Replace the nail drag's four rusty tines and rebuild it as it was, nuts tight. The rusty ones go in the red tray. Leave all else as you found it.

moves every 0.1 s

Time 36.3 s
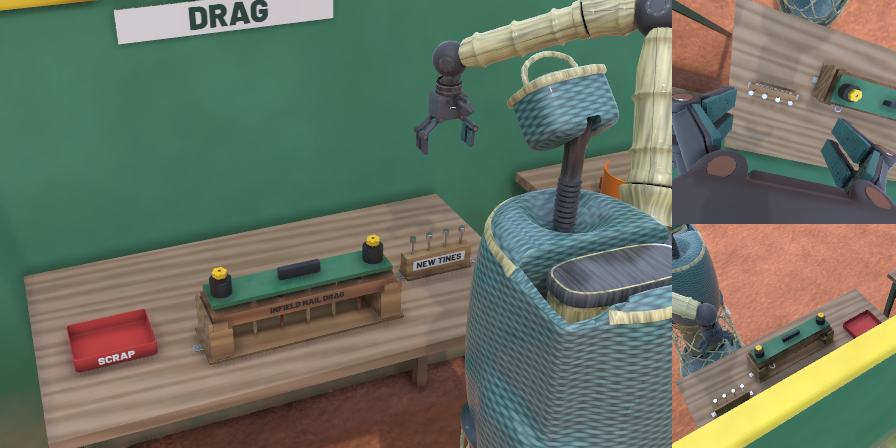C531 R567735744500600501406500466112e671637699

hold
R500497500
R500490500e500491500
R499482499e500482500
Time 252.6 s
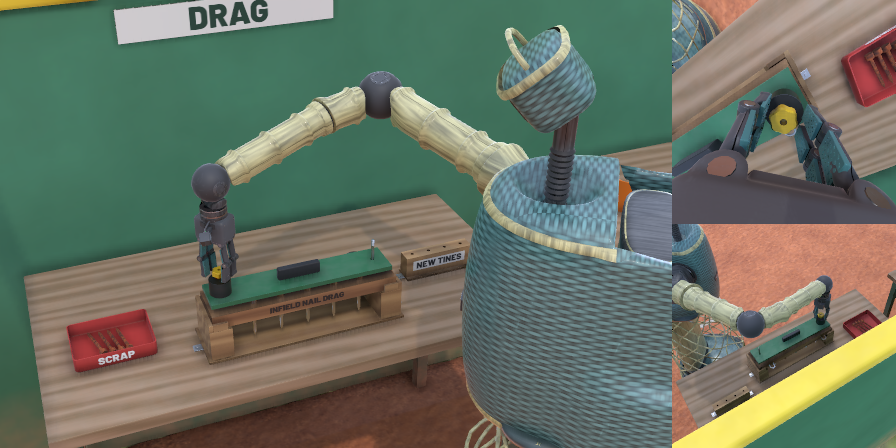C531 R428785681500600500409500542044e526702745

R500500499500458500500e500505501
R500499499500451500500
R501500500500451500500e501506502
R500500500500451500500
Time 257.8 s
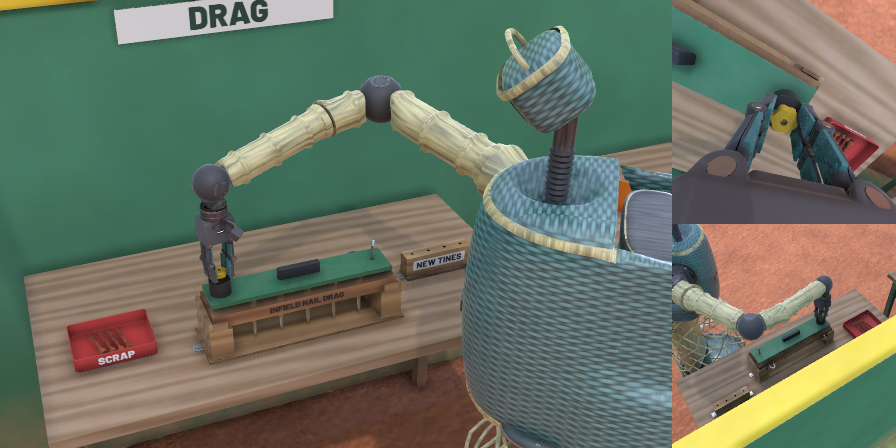C531 R428785681500600500411500455031e526705746

R500499500500550499500e499498499
R500499500500549499500
R500499500500549499500e499494498
R500499500501547499513
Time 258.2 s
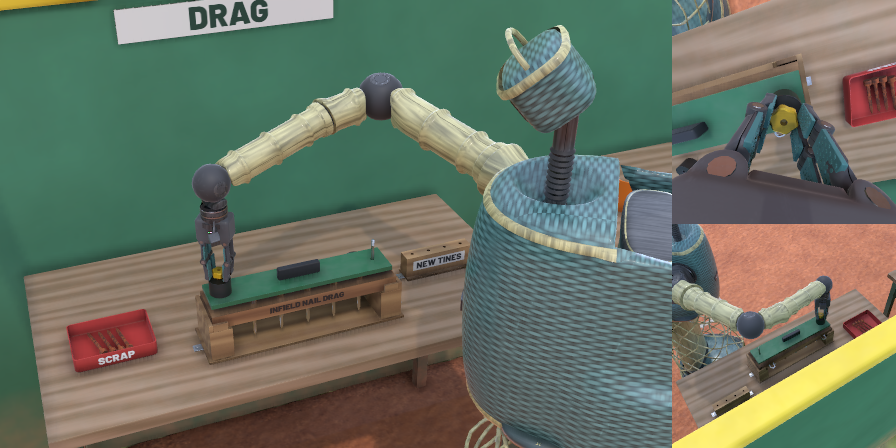C531 R428785681499600500404499528031e526703746

R500499500500516499500e500497499
R500499500500476499500e500505501
R500500500500455500500
R500500499500451500500e500505501
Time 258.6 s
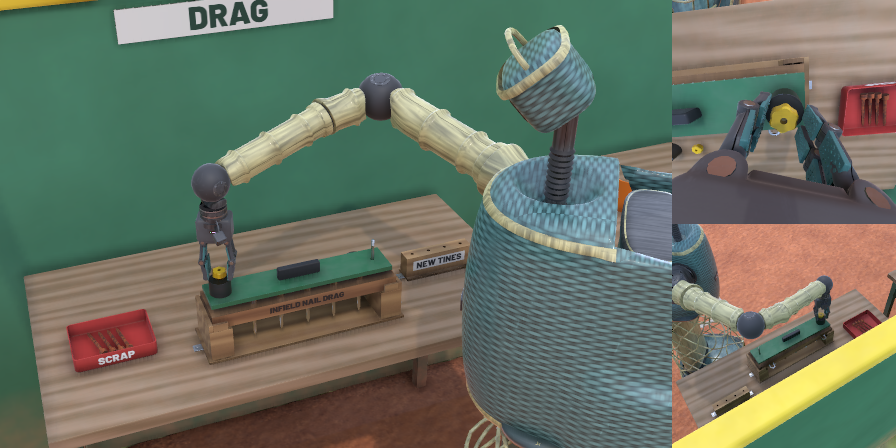C531 R428785682500600500400500492044e526703746

R501500499500451500500e500509502
R500500499500450500500
R500499500500450500500e500505501
R500499499500451500500
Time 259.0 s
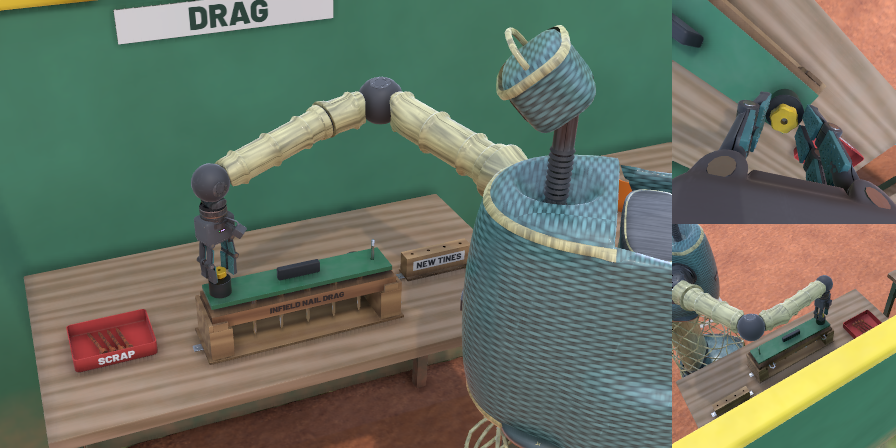C531 R428785682500600500433500426044e526706746

R500500499499451500500e501507502
R500500499499451500500
R500501500500451501500e500505501
R500499500500451501500
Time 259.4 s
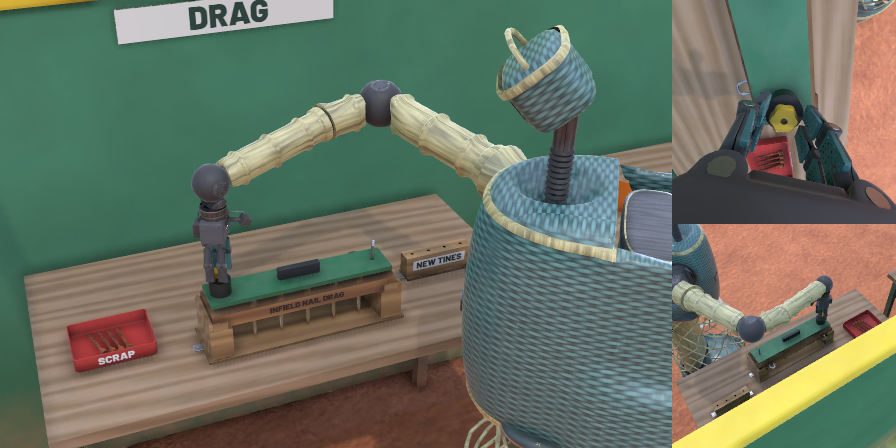C531 R428785681500600500502500400044e526708747

R501499500500451500500e500506501
R500499499500451500500
R500501499500450500500e499505500
R500500500499450500500
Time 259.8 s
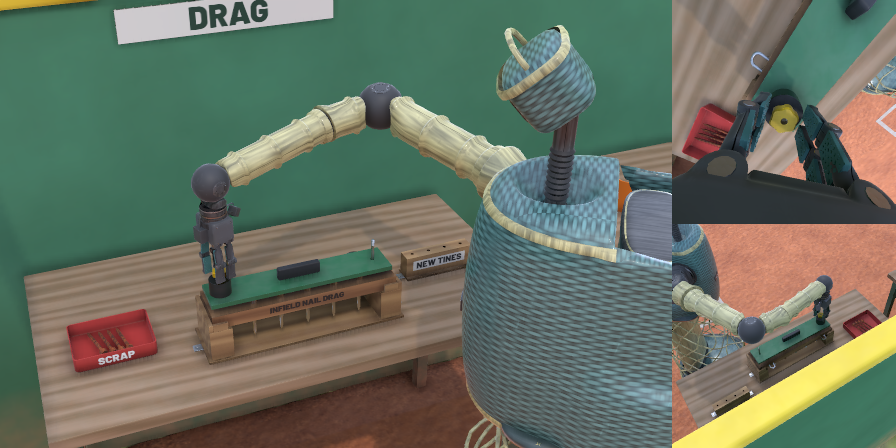C531 R428785681500600500571500429044e526710747

R500500500499451500500e502504502
R500499499500451501500e500507501
R500500499500451501500
R500500500500451500500e501502501
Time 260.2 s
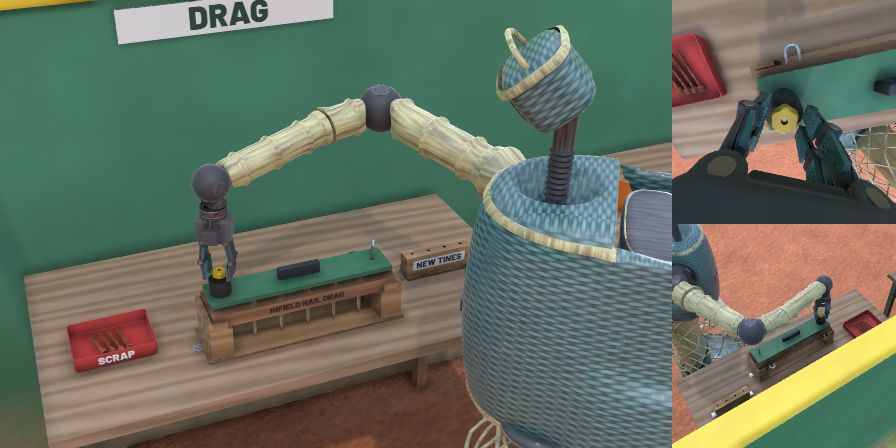C531 R428785681500600500600500497044e526712748

R500499500500451500500e501503501
R500500500500451500500e501503501
R500500500500450500500e501503501
R500500499499450500500e502504502
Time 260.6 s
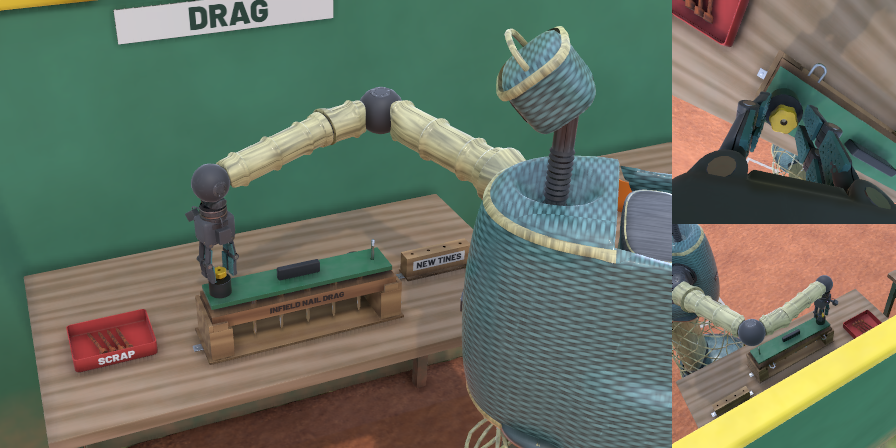C531 R428785681500600500574500567044e526713748

R500499499499451500500e502504502
R500500500500451501500
R500500500500451501500e501502501
R500499499500451500500e499505500
